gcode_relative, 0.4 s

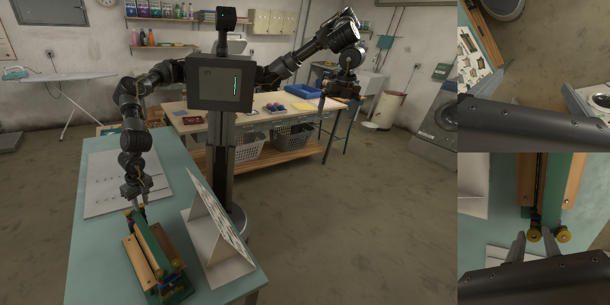R 654 -259 1010, -1 0 -100, 85 -52 -1, 31. L 428 485 1356, 0 0 -100, 0 100 0, 110. Base. Camera 1287 96 1668, -85 -2 -52, -6 100 5

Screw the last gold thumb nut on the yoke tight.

T1 G91 G1 X0.0 Y0.0 Z0.0 A0.2 B-0.1 C20.5 S12.9
